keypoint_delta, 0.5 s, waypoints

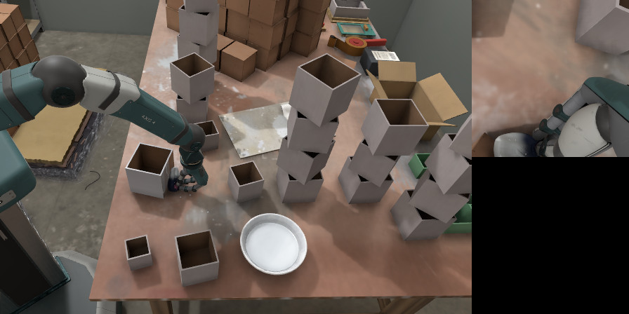R -98 907 687, -60 79 10, 78 61 -13, 0, tips 11 35 124, 23 45 124, 5 49 127. Base. Camera 1709, 6 74 67, 100 -8 0

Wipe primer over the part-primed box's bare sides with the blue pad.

R513456518502502500502501501t506518494i496492497m500493496 B500500500
